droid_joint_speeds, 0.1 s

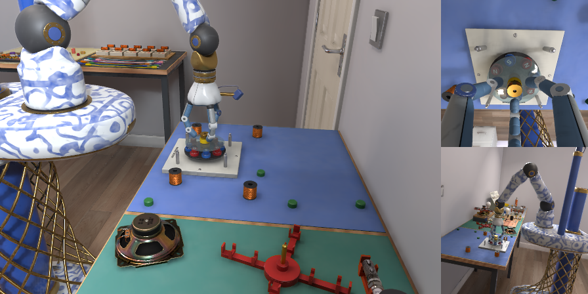R joints -56 42 -43 125 55 33 91, 406 120 81, 0 -1 -100, -49 -87 1, 44, tips 0 -30 146, 26 15 147, -26 15 147. Torso joints 579. Base. Camera 547 -768 471, -10 90 -44, 99 11 1

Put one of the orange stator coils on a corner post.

[0.34, -0.20, 0.43, 0.01, -0.46, -0.25, -1.55, 0.68, 0.000, 0.000, 0.000, 0.000, 0.000, 0.000, 0.000, 0.000, 0.000, 0.000, 0.000, 0.000, 0.00]
